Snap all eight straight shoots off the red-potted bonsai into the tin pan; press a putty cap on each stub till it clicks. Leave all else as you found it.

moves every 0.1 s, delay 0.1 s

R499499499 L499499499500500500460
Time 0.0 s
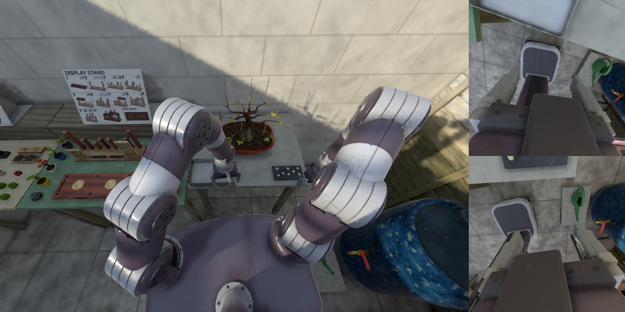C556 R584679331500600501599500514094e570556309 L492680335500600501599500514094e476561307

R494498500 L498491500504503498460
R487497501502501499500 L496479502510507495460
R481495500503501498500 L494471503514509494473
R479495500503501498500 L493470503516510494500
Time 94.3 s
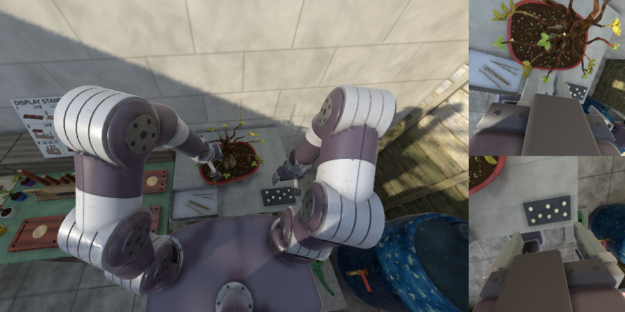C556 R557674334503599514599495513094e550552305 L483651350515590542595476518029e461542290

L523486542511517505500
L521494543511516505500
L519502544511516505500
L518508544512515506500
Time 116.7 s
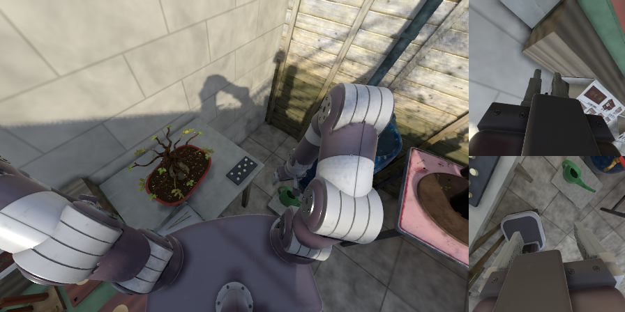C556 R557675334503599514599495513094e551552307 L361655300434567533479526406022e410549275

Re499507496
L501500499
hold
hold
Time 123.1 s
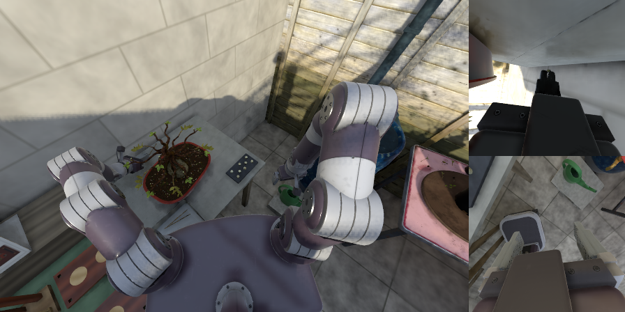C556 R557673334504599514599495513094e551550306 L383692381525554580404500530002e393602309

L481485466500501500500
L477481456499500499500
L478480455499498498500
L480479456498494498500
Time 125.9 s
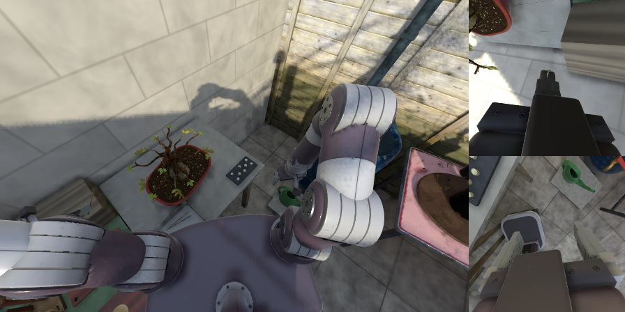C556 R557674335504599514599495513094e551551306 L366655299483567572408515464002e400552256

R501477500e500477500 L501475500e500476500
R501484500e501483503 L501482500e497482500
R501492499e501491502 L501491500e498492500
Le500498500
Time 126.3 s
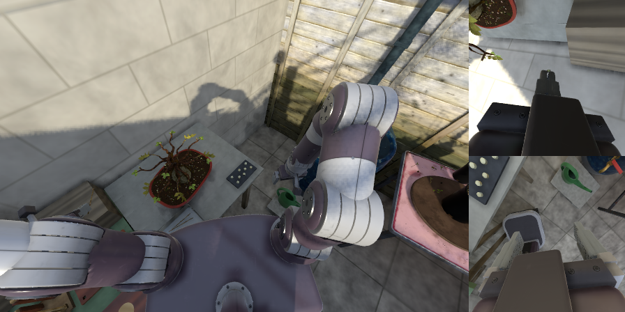C556 R557673335503599514599495513094e551551306 L366655299483567572408515464002e400552256

hold
hold
hold
B500499502
B500497510
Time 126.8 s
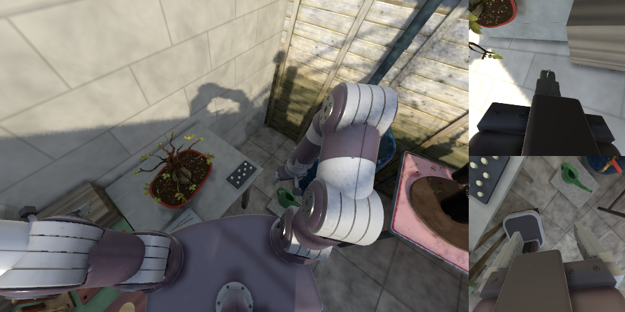C556 R557674334503599514599495513094e551551306 L366655299483567572408515464002e400552256

B500495522
B500491534
B500488545
B500485556
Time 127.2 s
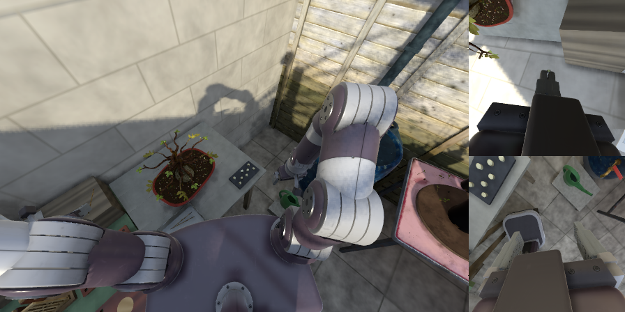C556 R557673334504599514599495513094e551551306 L367655299483567572408515464002e400552256

B500483565
B500481572
B500480577
B500480580
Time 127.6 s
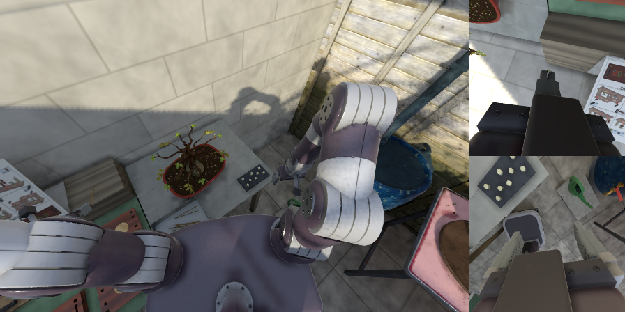C556 R557674334504599514599495513094e551551306 L366655299483567572408515464002e400552256

B500479581
B501479579
B501480576
B500482571
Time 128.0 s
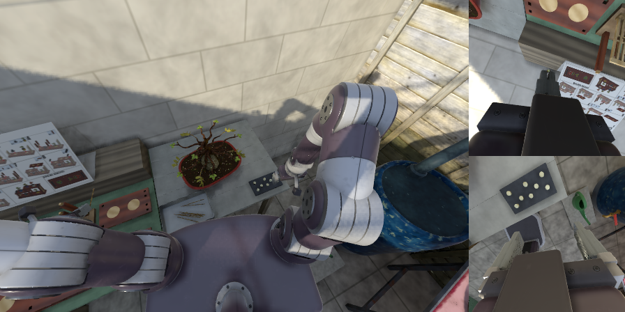C556 R557673335504599514599495513094e551551306 L366655299483567573408515464002e400552256

B500484564
B500486554
B500488544
B500491533
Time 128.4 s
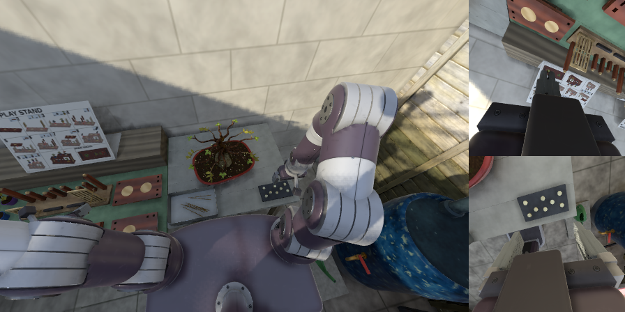C556 R557673335503599514599495513094e551551306 L366655299483567572408515464002e399552256

B500495521
hold
R499499500
hold
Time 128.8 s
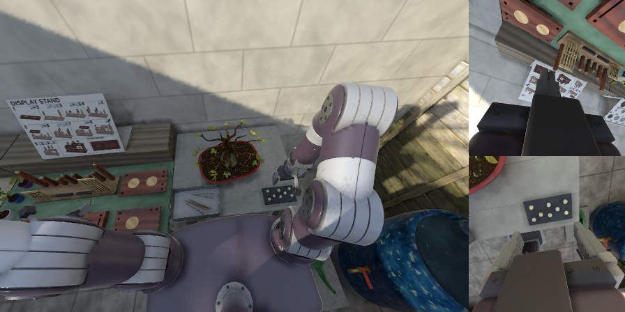C556 R557674334503599514599495513094e550551306 L366655299483567572408515464002e399552256

hold
hold
L504499501500501500500
L514503505500507501500
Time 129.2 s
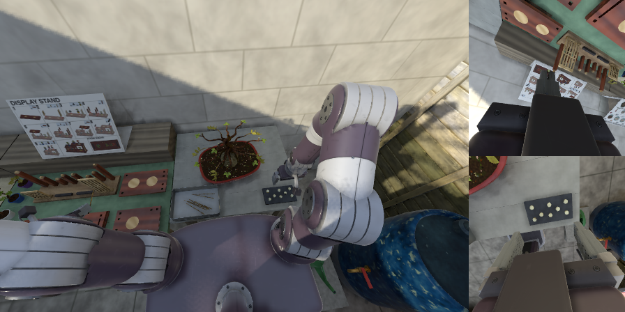C556 R557673334504599514599495513094e551551306 L366655299483567572408515464002e400552256

L525507510500515501500
L532509512499518501500
L533508513499519501500
L534508513500519501500
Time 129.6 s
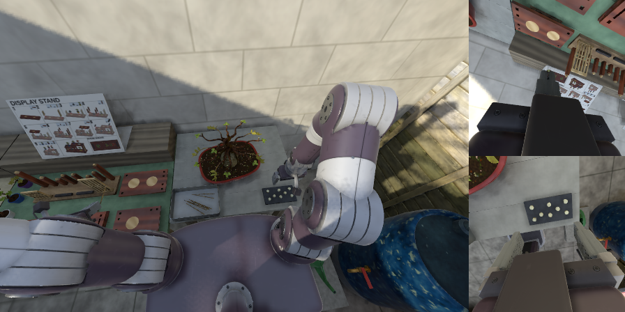C556 R557673334504599514599495513094e551551306 L375658302494567574403514480002e399553258

L533508512500519500500
L533509512500519500500
L533509512500519501500
L532508511500519501500
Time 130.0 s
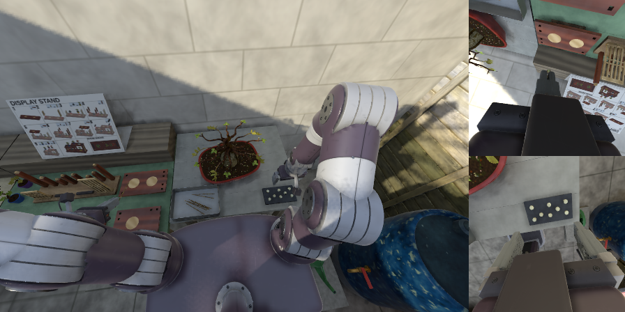C556 R557673334504599514599495513094e551551306 L388662308513568572401512507002e397556263

L532508510500519501500
L532508510500519501500
L532509511500518501500
L532509510500518501500
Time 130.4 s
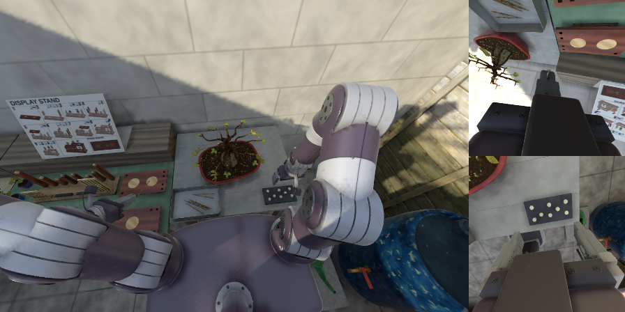C556 R557673334504599514599495513094e551551305 L402666312531569566406511533002e396559270

L531510510501519501500
L531512509501519501500
L530513508500518501500
L529515507500518501500
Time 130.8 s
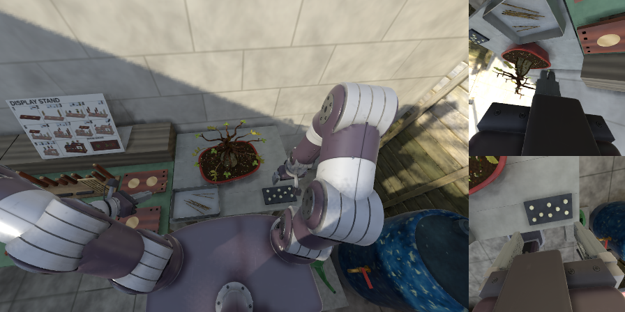C556 R557673334504599514599495513094e551551305 L415670317547569556418509557002e396563280

L527517506501518501500
L526519505501518501500
L525520505501518502500
Re500500501 L525523504501519502500e516523520
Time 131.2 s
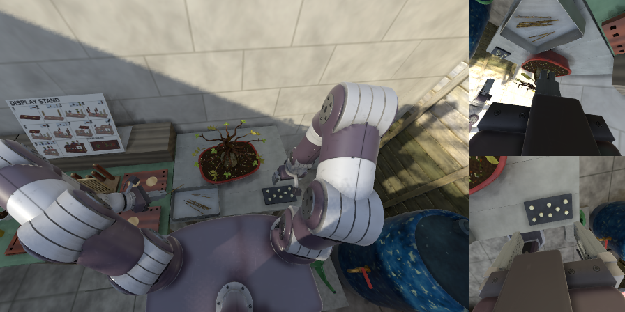C556 R557673334504599514599495513094e551551305 L426678320559569542436508577002e399570290

L524525503501519501500
L522528502500518501500
L520529501501517501500
L517528500501516501500
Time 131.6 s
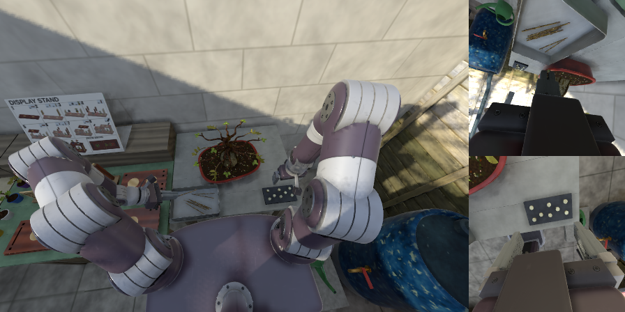C556 R557672334503599514599495513094e550549305 L436688322567570525460506591002e404580300

L514523500501513501500
L508513499501507501500
L503504499
hold
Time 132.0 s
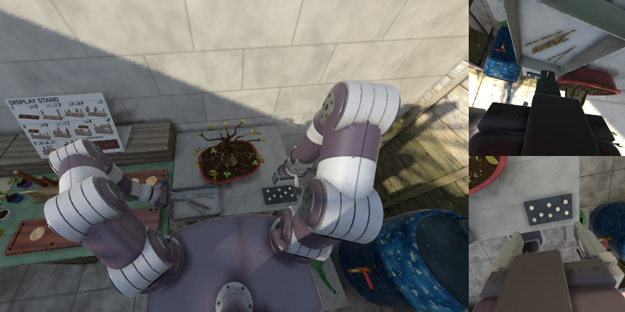C556 R557673334504599514599495513094e551550305 L442698322570570513477505597002e408589305

hold
hold
hold
L501516500495496500500
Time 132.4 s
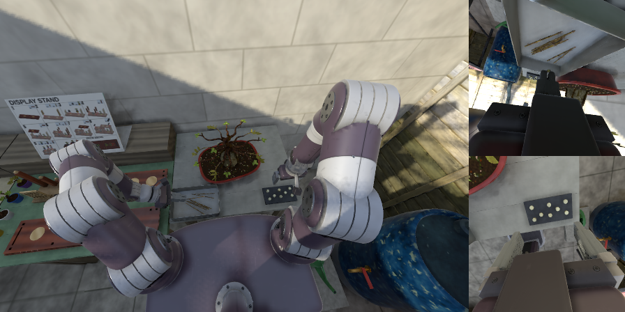C556 R557672334503599514599495513094e551550305 L442698322569571513477505597002e408589305

L502532501491492499500
L503531501492492499500
L501521500495494500524
L500510499
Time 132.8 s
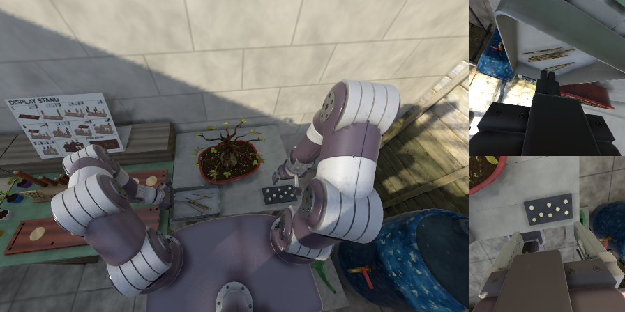C556 R557672334503599514599495513094e551549305 L443707323570571512470514594002e407598308

hold
L501499499500499500500
R500502500500500500460 L500496500
R494518503499502501460 L497480499499499500500
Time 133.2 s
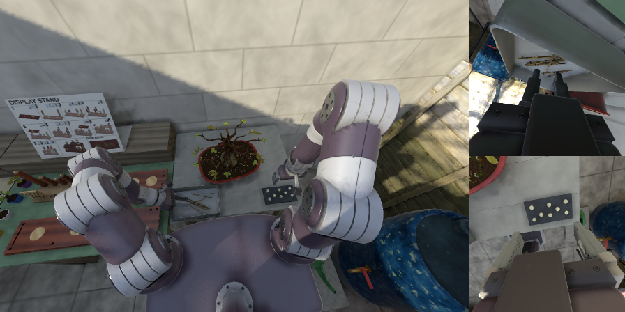C556 R557672334503599514599495513094e551549305 L443710323569571512467516593026e407601308

R488535505499505502460 L493462498498498500534
R485544506499506502464 L490454497498497501500
R485545506499506502500 L487453495497496501500
R485544506498507502500 L484455493497495501500
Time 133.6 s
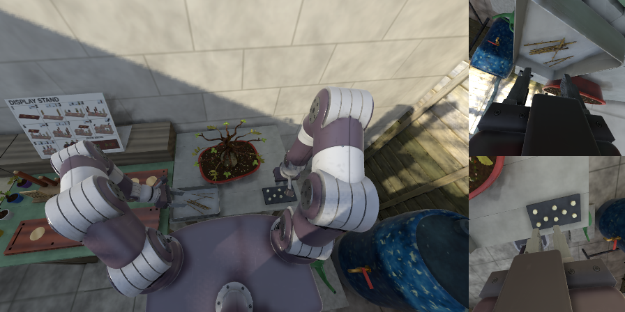C556 R553685337502599512600497507018e550560315 L440697322568572513464517592060e407588305

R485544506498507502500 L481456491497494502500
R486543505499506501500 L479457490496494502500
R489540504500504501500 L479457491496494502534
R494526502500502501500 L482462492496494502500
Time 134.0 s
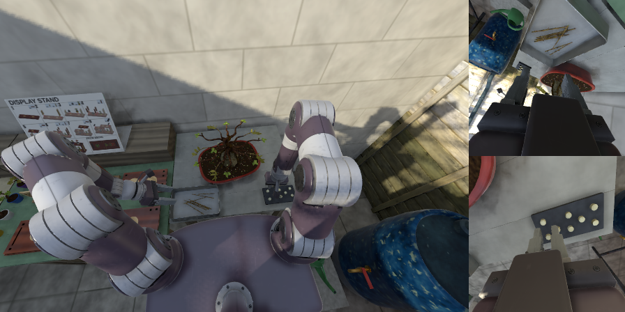C556 R547704340501600508600499498018e546577328 L432679319564575516455520587060e408570295

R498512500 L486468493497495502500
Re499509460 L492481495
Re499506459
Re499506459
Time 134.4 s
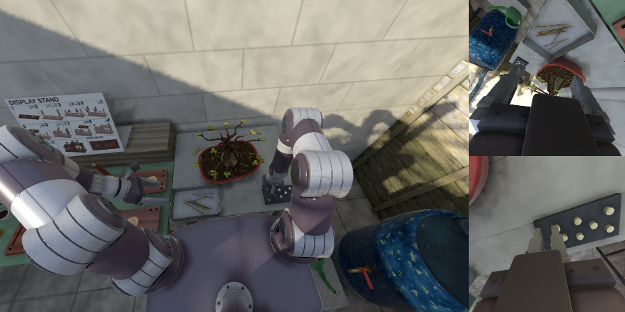C556 R545711340500600508600500496018e545584331 L426667317561577518448521583094e410559288

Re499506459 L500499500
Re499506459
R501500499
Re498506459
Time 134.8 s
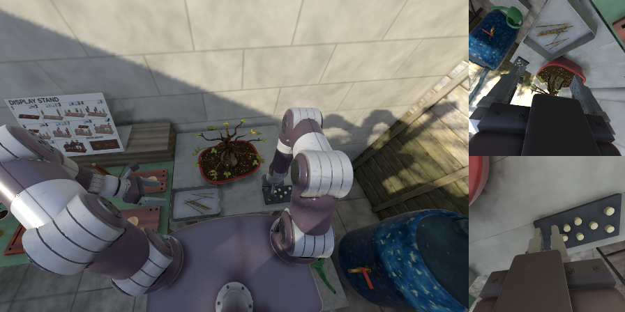C556 R545711340500600508600500496018e545584331 L426666317561577518449522583094e411559288

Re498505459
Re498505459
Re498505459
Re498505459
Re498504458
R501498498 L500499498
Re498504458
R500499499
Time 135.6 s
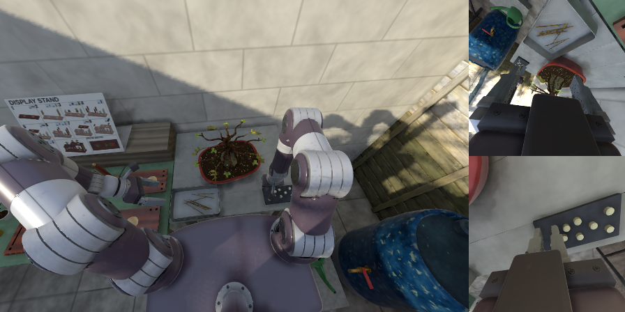C556 R545711340500600508600500496018e545584331 L426666316561577518449522583094e410559288

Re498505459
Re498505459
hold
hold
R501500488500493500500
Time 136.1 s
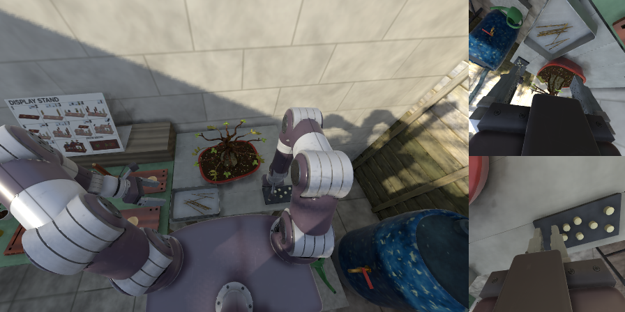C556 R545711340500600508600500496018e545584331 L426666316561577518449522583094e410559288

R502502478500486500500
R502503473501483500500
R502504475501484501500
R502509484500490500500
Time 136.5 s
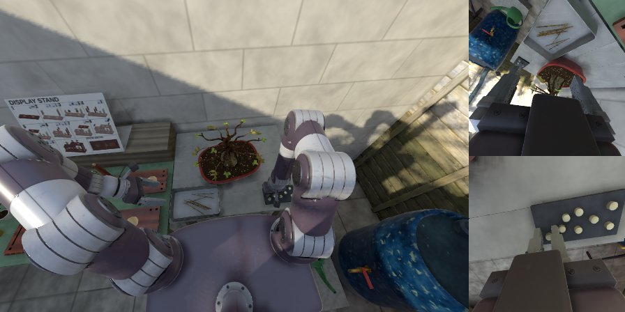C556 R546712332499600509599500515018e547585330 L426666316561577518449522583094e410559288

R501513493
R500512498
R500509500
hold
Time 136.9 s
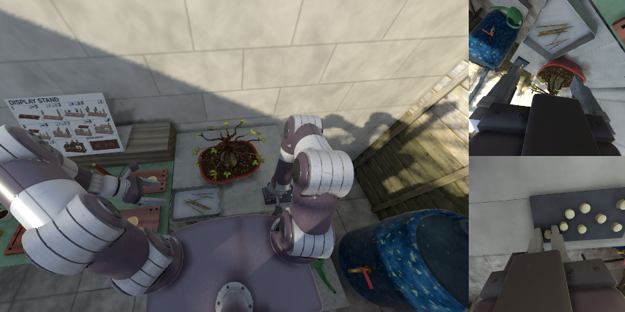C556 R546717329499600508598500521018e548590330 L426666316561577518449522583094e410559288

hold
hold
R500500499500500500482
hold
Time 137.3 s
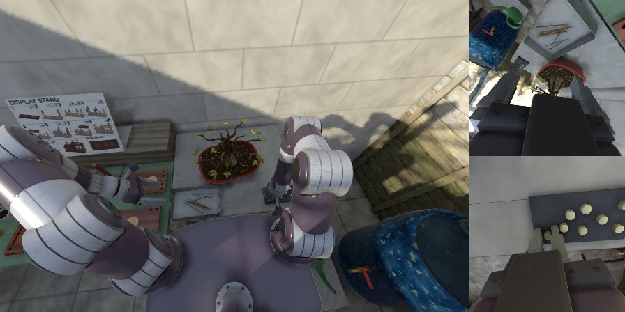C556 R546718329499600508598500521018e548591331 L426666316561577518449522583094e410559288

hold
R501499499
R501497499
R501489499
R500479500
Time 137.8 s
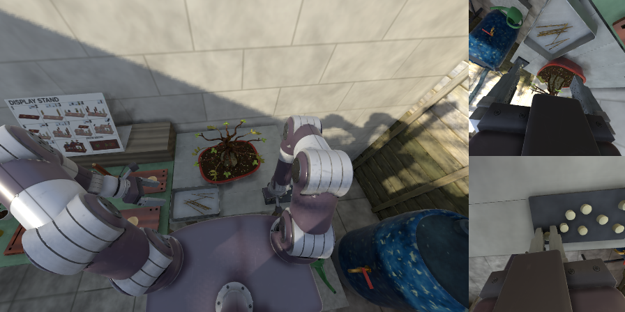C556 R546717329499600508598500521013e548591331 L426666316561577518449522583094e410559288

R498464502500499499500
R496452506500499498500
R489449515500498499500
R482452523499497500500
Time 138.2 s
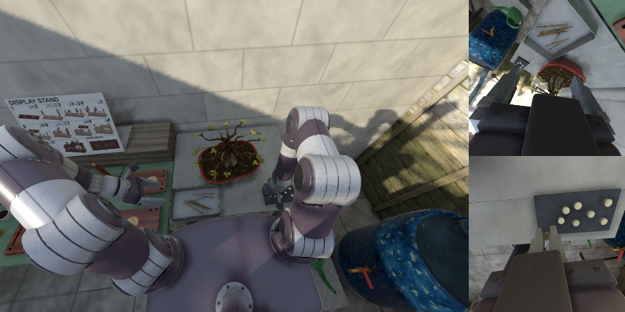C556 R545704330500600509598498522013e545577326 L426666316561577518449522583094e410559288

R478455528499496500500
R477455529
R477455529500498500500
R476456529500499501500
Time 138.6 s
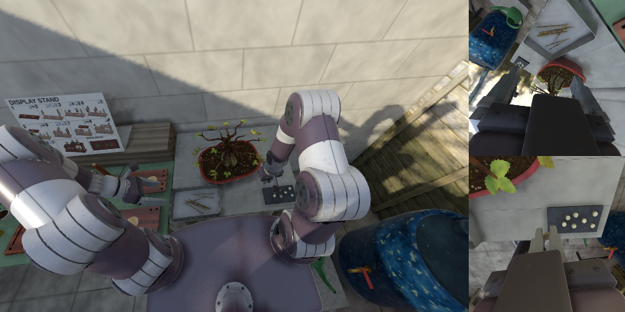C556 R537684341500600509597498526013e539560317 L426666316561577518449522583094e410559288

R475458532
R474462535500501501500
R474469537500502501500
R475478535500502501500
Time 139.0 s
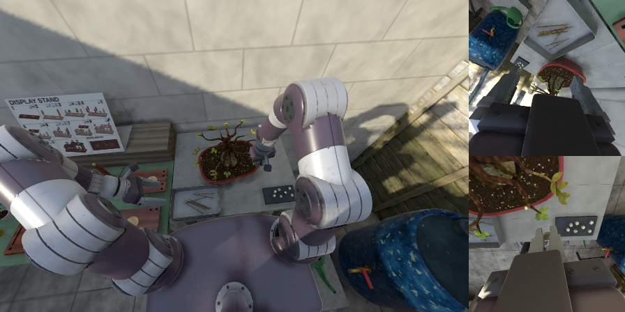C556 R526667354499600508597499526013e535552312 L426666317561577518449522583094e410559288

R484489523500502501500
R494498509
R500501501501500501500
hold
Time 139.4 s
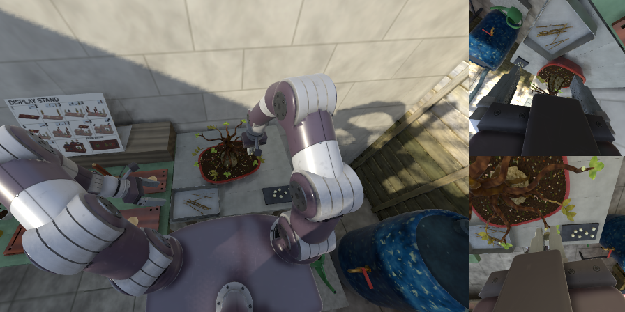C556 R519661364498600508597500523013e532552314 L426667316561577518449522583094e411559288

hold
hold
R498507499
R497514497
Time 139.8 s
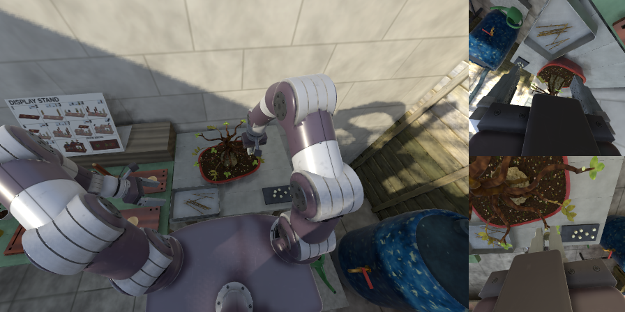C556 R519662364498600508597500524013e532553314 L426666316561577518449522583094e410559288

R498514497
R500509498
R501506499
R501504499
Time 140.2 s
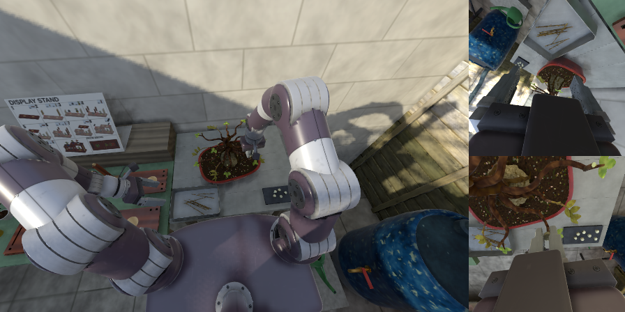C556 R518667363498600508597500524013e531555317 L426666316561577518449522583094e411559288

R501504499
R501504499
R501505499
R500505499
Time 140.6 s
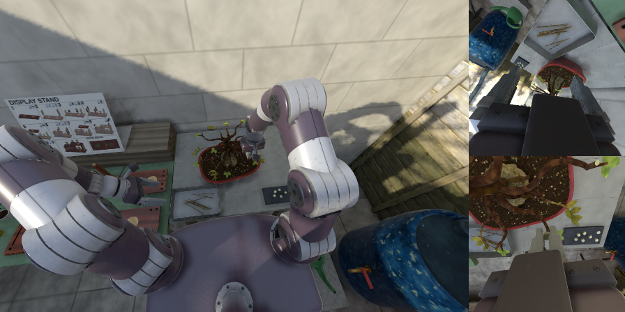C556 R518669364498600509597500524013e530556318 L426666316561577518449522583094e410559288

R501506499
hold
hold
hold
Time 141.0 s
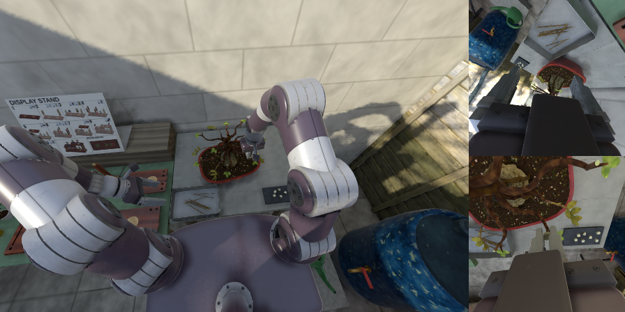C556 R518669364498600509597500524013e530557319 L426666317561577518449522583094e410559289

R500503499
R500501499
R500500499
R500499499
hold
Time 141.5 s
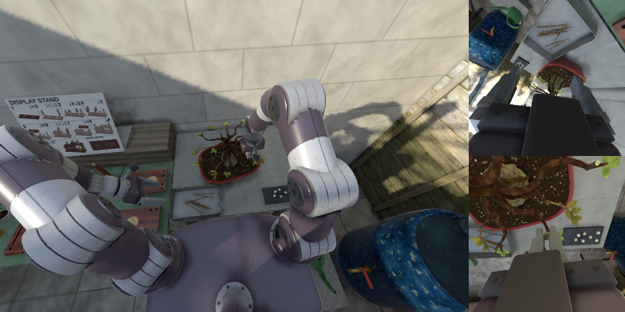C556 R518669364498600509597500524013e530557318 L426666316561577518449522583094e410559288

hold
R500501499
R500504499500500500510
R500504499500500500506
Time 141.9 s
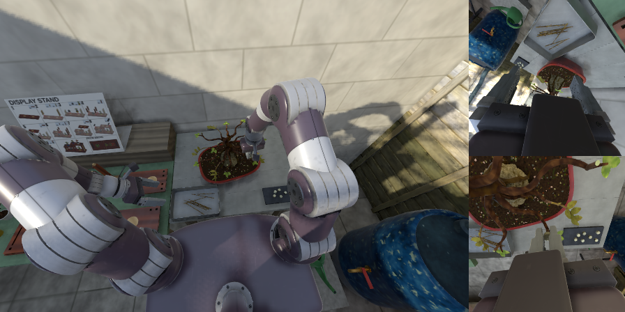C556 R518669364498600509597500524013e530557318 L426666316561577518449522583094e410559288

L501500500
hold
R501497499
R501486499
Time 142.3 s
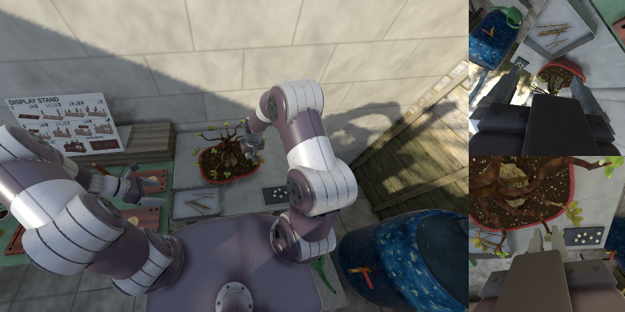C556 R518670364499600508597499524019e530557318 L426667316561577518449522583094e411559288

R504475497500501501500
R515477488500504501500
R529487478500507500500
R539501471500510500500
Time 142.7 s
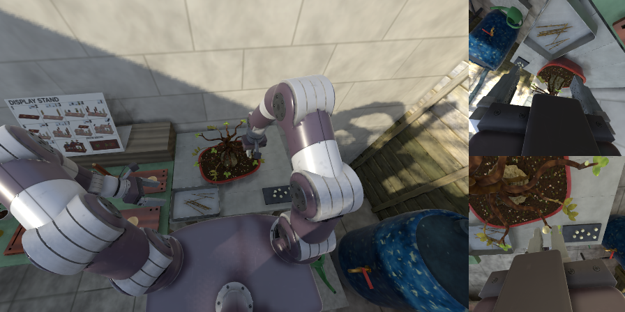C556 R520663362498600509598500522019e533552314 L426667316561577518449522583094e411559288

R543512468499512500500
R542523470499513500500
R540531475500514499500
R537539479500513499500
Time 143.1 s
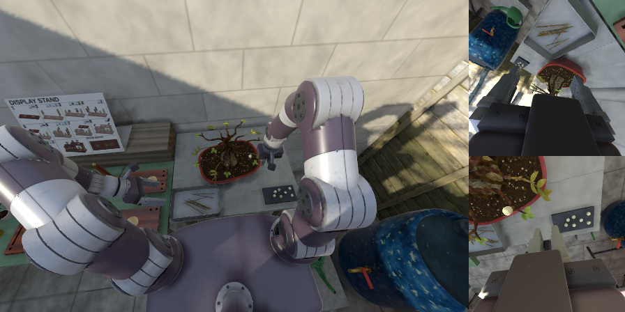C556 R537667351499600509600501506019e540550310 L426666317561577518449522583094e410559288

R534543483500513499500
R534545485500513500500
R533545486500513500500
R534544486500513500500e531536527 Le501500500
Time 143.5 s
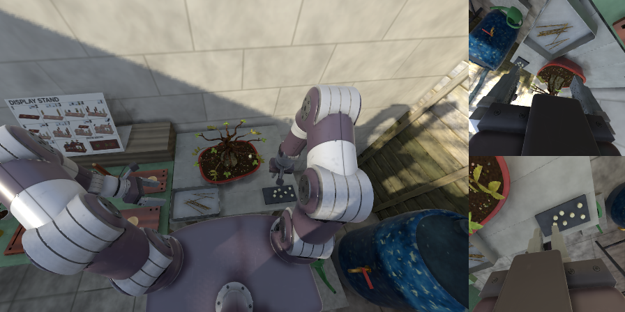C556 R551685344501600508599501487019e549561318 L426666317561577518449522583094e410559288

R534544486501513500500e534539526
R531545488501512500500
R525542491501510499500
R514527494500506499500
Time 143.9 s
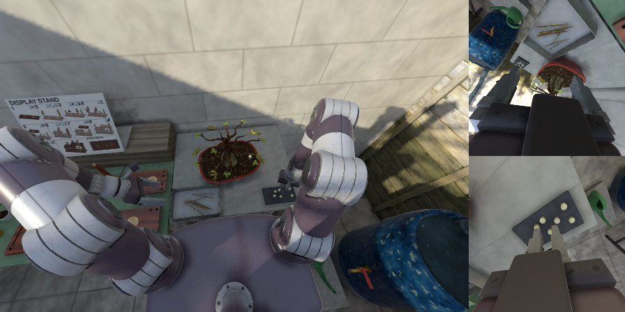C556 R564704339502600508595501469019e562577328 L426667316561577518449522583094e411560288

R505512497
hold
R500501499
hold
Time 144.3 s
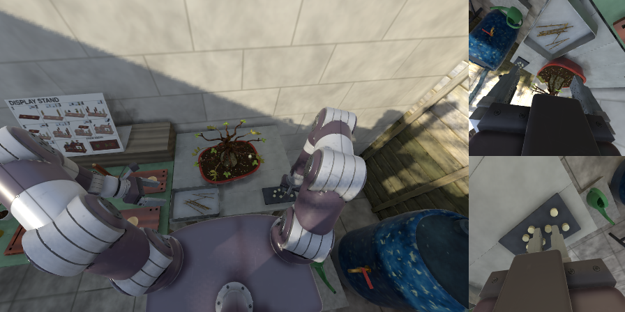C556 R568711338503600508593500464019e566584330 L426667316561577518449522583094e411560288

hold
R501509499
R502517499501501500500
R502516499
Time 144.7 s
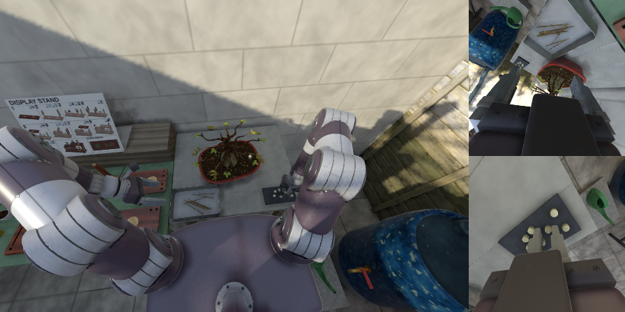C556 R568713338503600508593500464019e566586330 L426667317561577518449522583094e411560288

R501510500
hold
hold
R500499499
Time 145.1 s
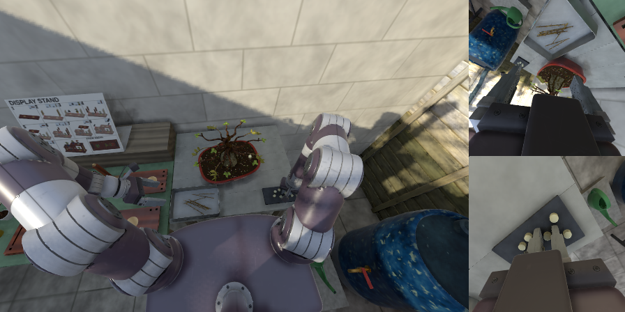C556 R569718338503600508593500463019e567591331 L426667316561577518449522583094e410560288

R500500499500500500481
hold
hold
hold
